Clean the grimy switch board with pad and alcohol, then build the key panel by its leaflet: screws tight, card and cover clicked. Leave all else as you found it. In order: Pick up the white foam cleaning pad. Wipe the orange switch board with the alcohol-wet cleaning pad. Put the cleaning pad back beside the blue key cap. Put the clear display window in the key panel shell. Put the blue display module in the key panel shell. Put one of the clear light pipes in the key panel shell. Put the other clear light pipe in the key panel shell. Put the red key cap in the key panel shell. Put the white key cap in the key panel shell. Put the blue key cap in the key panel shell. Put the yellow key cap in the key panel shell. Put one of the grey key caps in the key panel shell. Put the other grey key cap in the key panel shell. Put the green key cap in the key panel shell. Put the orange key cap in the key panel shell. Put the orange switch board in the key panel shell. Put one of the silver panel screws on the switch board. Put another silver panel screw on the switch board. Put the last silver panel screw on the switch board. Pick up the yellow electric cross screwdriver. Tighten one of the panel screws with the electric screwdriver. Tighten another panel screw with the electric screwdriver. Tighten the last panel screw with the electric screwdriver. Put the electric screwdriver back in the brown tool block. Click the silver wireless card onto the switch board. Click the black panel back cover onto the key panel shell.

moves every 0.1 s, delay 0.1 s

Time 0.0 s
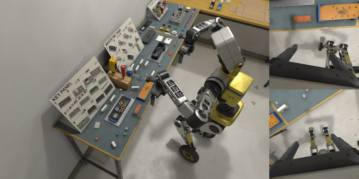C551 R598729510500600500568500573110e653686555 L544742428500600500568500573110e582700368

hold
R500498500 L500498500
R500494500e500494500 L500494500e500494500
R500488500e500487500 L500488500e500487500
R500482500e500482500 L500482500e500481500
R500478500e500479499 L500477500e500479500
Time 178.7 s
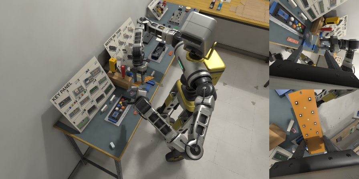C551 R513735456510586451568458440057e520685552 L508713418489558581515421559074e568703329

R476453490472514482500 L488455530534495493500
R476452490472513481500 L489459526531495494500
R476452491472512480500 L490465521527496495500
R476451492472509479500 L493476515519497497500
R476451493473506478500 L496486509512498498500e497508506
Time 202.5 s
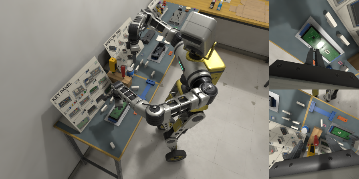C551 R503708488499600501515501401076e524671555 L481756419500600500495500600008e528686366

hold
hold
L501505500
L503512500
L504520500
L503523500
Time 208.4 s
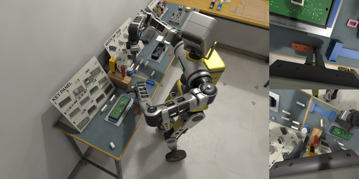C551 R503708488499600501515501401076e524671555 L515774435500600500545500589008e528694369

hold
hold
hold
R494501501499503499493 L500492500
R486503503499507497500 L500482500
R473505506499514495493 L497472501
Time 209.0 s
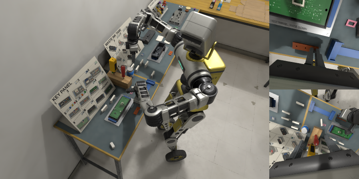C551 R501708489501600500512500401069e524671555 L515772435500600500545500589008e528694368

R461507508499521493500 L491467505
R453509509499525492496 L473472513
R451509509499525491500 L457481521
R456508509499523492500 L454488523e489494533
R465506507500519494500 L458492521
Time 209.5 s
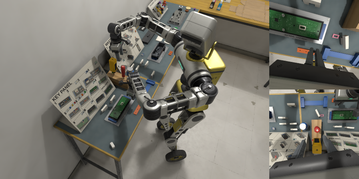C551 R479712493515599494471499404058e519674549 L502758442500600500545500589008e525687374

R476504504500513497500 L469494516
R485502502500508499500 L482497509
R493501501 L492499504
R498500500500501500500
hold
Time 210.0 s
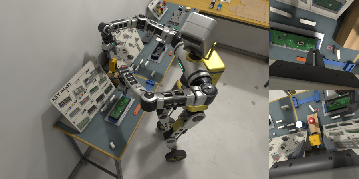C551 R469714495518598491454500411058e515675543 L490756448500600500545500589008e522687385

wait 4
R500499500
R499499500
hold
R500500500
hold
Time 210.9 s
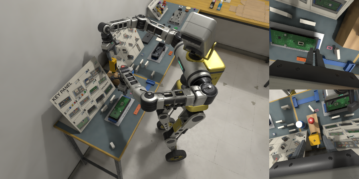C551 R469714495518598491454500411058e515675543 L490756448500600500545500589008e522687385

L500501500
L501506500
L501512499
L502518499
L502522500
L501519500
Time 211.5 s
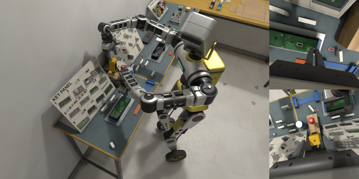C551 R469714495518598491454500411058e515675543 L491762448500600500545500589008e523690385

L500512499
L500507500
L500505500
hold
hold
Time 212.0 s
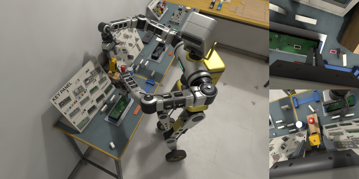C551 R470714495518598491454500411058e515675543 L491766448500600500545500589008e523693386

L500499500
L501492500
L501483500
L500479500e499486499
L499483500
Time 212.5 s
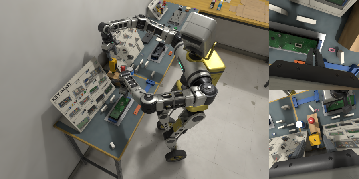C551 R469714495518598491454500411058e515675543 L491762448500600500545500589008e523692385

L500489500
hold
L500498500
hold
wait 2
L500505500
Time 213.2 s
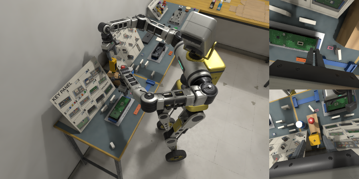C551 R469714495518598491454500411058e515675543 L491758448500600500545500589008e523688385

L500509500
L500512500
L500512500
L500512500
L500510500
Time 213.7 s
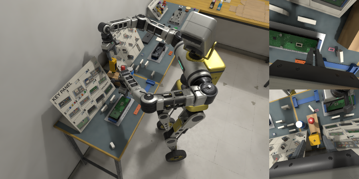C551 R469714495518598491454500411058e515675543 L491762448500600500545500589008e523691385

L500507500
L500506500
L500505500
L500504500
L500503500
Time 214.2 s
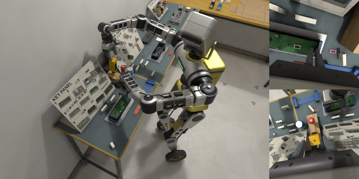C551 R469714495518598491454500411058e515675543 L491766448500600500545500589008e523693386

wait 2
L500499500
L501496500
L500497500
L500501500
L500505500
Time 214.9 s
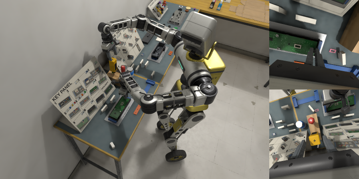C551 R469714495518598491454500411058e515675543 L491766448500600500545500589008e523693386

L500505500
hold
hold
L500499500
L499496500
L499497500
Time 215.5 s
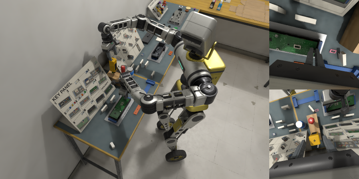C551 R469714495518598491454500411058e515675543 L491766448500600500545500589008e523693386

L500501500
L500505500
L500505500
hold
L500503500
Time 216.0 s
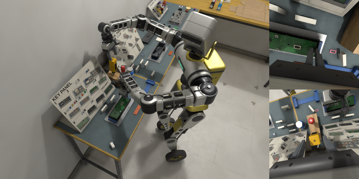C551 R469714495518598491454500411058e515675543 L491767448499600500545500589008e523693386

hold
hold
L501499500500500499507
hold
hold
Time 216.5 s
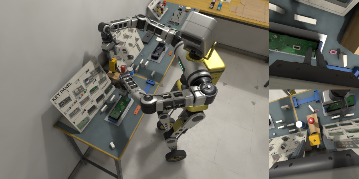C551 R469714495518598491454500411058e515675543 L491767448500600500545500589015e523694386

hold
R500502500 L499499500
R499510501499500500500 L499493500
R497519502 L500486499e499488498
R497527502 L502478495
R499531501 L507475488
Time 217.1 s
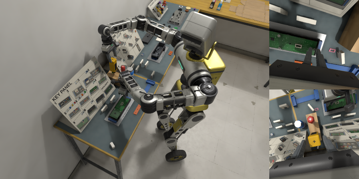C551 R468721496518598490454500411058e515678544 L491761447500600500545500589015e523690384

R501531500 L514479472
R500528500 L521487456
R500521500 L525491449
R500514500 L526492448e524490449
R500508500 L526492448e528489452
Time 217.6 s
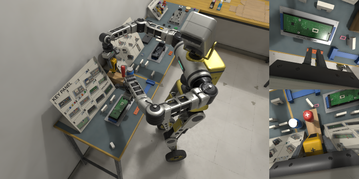C551 R469734496518598490454500411058e515683545 L500754428500600500545500589015e528685366

L526493447e534491452
Re500498500 L526493447
L525492449
L522493455
L519496463
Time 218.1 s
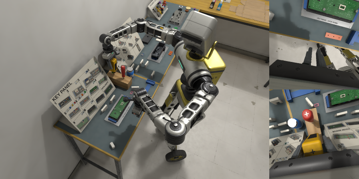C551 R469735496518598490454500411058e515683545 L515749398500600501545500589015e551680337

L513497474
R500499500500500500460 L508498485
R500499500500500500460 L503499493
R500500500500500500460
R500500500500500500490
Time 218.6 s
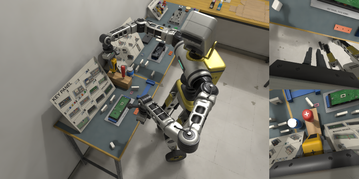C551 R469735496518598490454500411042e515683545 L519748390500600500545500589015e559680332

R500500500500500500490
R500500500500500500490
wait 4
R500492500
R500483500
R500472500
R500466500
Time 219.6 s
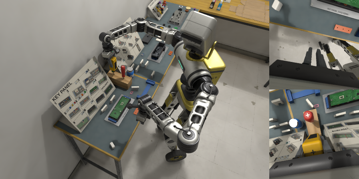C551 R469730496518598490454500411042e515682545 L519748390500600500545500589015e559680332

R500462500
R500463499
R501469491500502500500
R502477479500504500500
R503491461500508500500
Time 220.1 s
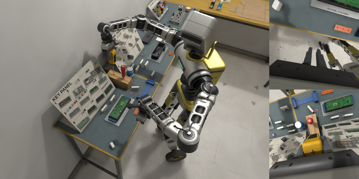C551 R469713493518598490452499412042e515675543 L519748390500600500545500589015e559680332

R504503445500511500500
R505508437500512500500e487498466
R505508437500513500500e489497464
R505507438500513500500 L501499500
R505507437500513500500
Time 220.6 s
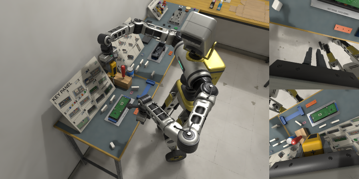C551 R471715459516598486433500426042e507673522 L519748390500600500545500589015e559680332

R505508437500513501500
R505508439500512501500
R504507445500511500500
R503506453500510500500
R502504467499507501500
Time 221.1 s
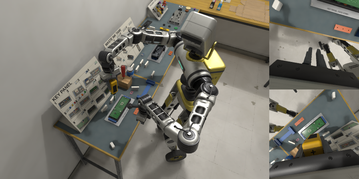C551 R473719430513598484420501440042e505673501 L519748390500600500545500589015e559680332

R501502481499504501500
R500500492
hold
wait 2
L500500500
hold
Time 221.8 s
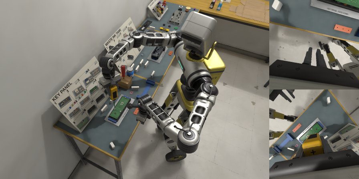C551 R474720423511598483417500445042e506674493 L519748390500600500545500589015e559680332

hold
R500506499
R499512498501500500500
R500514499
R500513499
R500510500
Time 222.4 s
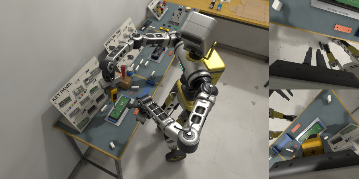C551 R473725422511598484417500445042e506676492 L519748390500600500545500589015e559680332

R500508500
R500507500
R500510500
hold
R500511500
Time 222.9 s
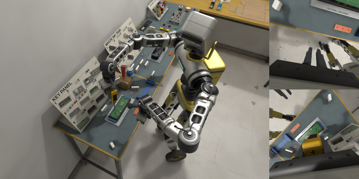C551 R474727422511598484417500445042e506677492 L519748390500600500545500589015e559680332

hold
hold
hold
hold
hold
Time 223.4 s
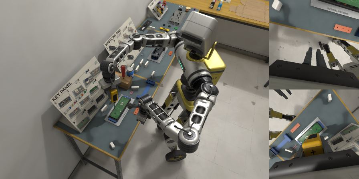C551 R474727422511598484417500445042e506677492 L519748390500600500545500589015e559680332

hold
hold
R500510500
hold
R500510500
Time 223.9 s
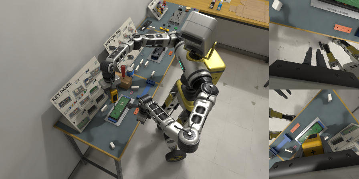C551 R474727422511598484417500445042e506677492 L519748390500600500545500589015e559680332

hold
R499510500
hold
R500510500
hold
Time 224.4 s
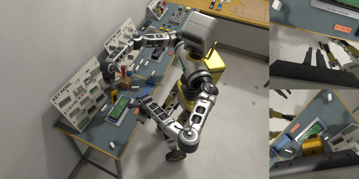C551 R473728422511598483417500445042e506678492 L519748390500600500545500589015e559680332

hold
hold
hold
R500509500
hold
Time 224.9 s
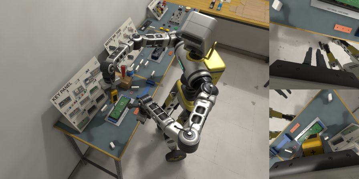C551 R474728422511598484417500444042e506678492 L519748390500600500545500589015e559680332

hold
hold
hold
hold
hold
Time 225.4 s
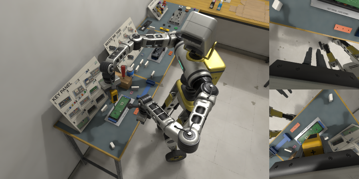C551 R474728422511598484418500443042e506678492 L519748390500600500545500589015e559680332

R499507500500502499500
R499505500500501499500
R500503500500500499500
R500501500
hold
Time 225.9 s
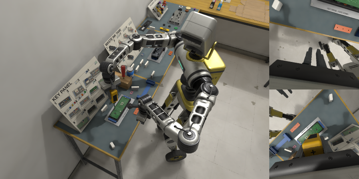C551 R473728422512598484418500443042e506678492 L519748390500600500545500589015e559680332

R500500500500500500500
R500496500
R501490500
R503482499
R507477497
R516485492500501500500
R523493489499503500500
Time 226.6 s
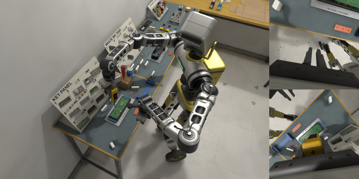C551 R476721421512598484418500443042e506674491 L519748390500600500545500589015e559680332

R520497491
R513498494
R506499497500501499500
hold
hold
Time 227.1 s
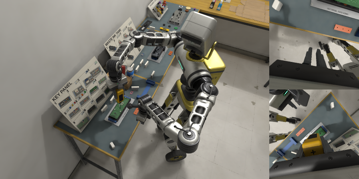C551 R483720417512598483416500446042e506673492 L519748390500600500545500589015e559680332

hold
hold
R500506500
R501512499
R501514499
R501512500
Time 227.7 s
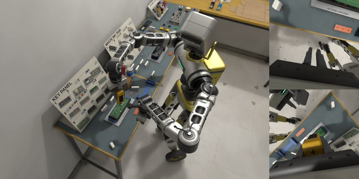C551 R483724417512598483416500446042e506676492 L519748390500600500545500589015e559680332

R500510501
R500508501
R499510500501500501500
R499512500
hold
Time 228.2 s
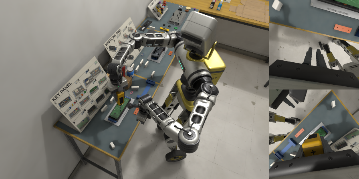C551 R483726417510598482416499446042e506676493 L519748390500600500545500589015e559680332

R500513501
hold
hold
hold
hold
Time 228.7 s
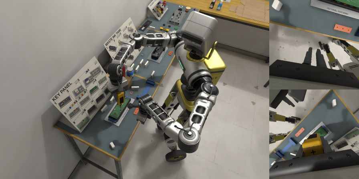C551 R484727417511598483416500446042e506677492 L519748390500600500545500589015e559680332

hold
hold
R500512498
R498512499499500500500
R499512501
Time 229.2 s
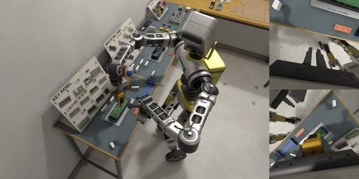C551 R483727417510598483416499446042e506677492 L519748390500600500545500589015e559680332

R501512500
hold
R499512499
hold
hold
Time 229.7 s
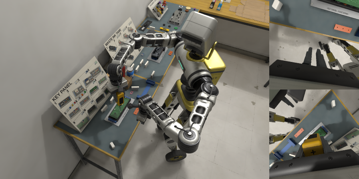C551 R483727417510598483416499446042e506677492 L519748390500600500545500589015e559680332

hold
hold
R499512501
hold
hold
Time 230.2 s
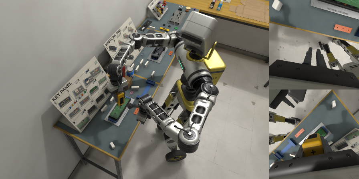C551 R484727417511598482416500446042e506677493 L519748390500600500545500589015e559680332

hold
hold
hold
hold
hold
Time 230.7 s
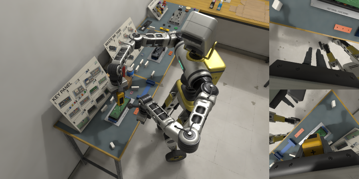C551 R484727417511598482416500446042e506677493 L519748390500600500545500589015e559680332

hold
hold
hold
hold
hold
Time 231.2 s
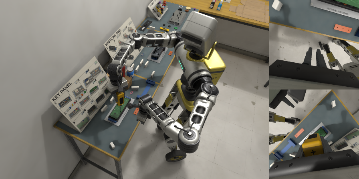C551 R484727417511598482416499446042e506677493 L519748390500600500545500589015e559680332

hold
hold
hold
hold
hold
